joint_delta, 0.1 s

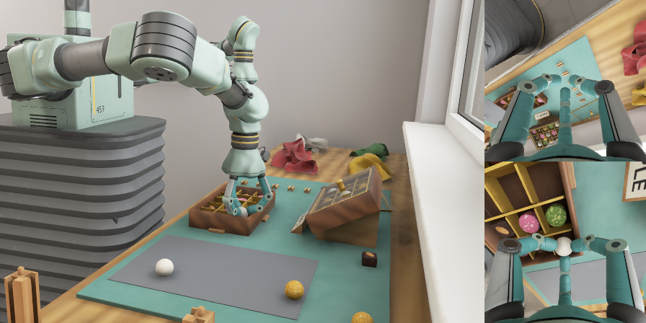R joints 102 21 -117 103 -106 78 -74, 472 -80 52, 0 0 -100, 65 -76 0, 23, tips 0 -22 133, 16 9 133, -16 9 133. L joints 102 70 -78 124 157 -135 12, 362 347 230, 1 0 -100, 8 100 0, 15, tips 0 15 147, 14 -8 147, -13 -8 147. Torso joints 319. Base. Camera 676 -999 384, -22 95 -22, 97 23 4

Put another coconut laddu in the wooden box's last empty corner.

R498500499499499499501497t500501500i499499500m501500500 L500500500500500500500501t500501500i499501500m501501500 B500500500
